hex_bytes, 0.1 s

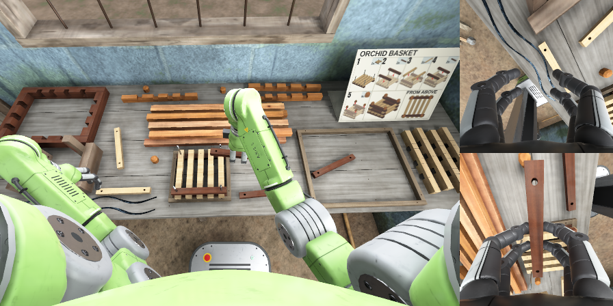R 34 660 349, 0 100 0, -12 0 -99, 15, tips 18 -15 146, 18 16 146, -18 16 146, -18 -15 146. L -458 663 210, 0 100 0, 56 0 83, 51, tips 19 34 147, 18 -34 146, -18 -34 147, -18 34 146. Base. Head 0 62. Camera 1602, 0 88 47, 100 0 0

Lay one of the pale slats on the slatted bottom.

8077FB803800800800FF380080080080080080080080080080080080080080680080080080096B8008008008008008008008008008008008007CB8AF81C800800
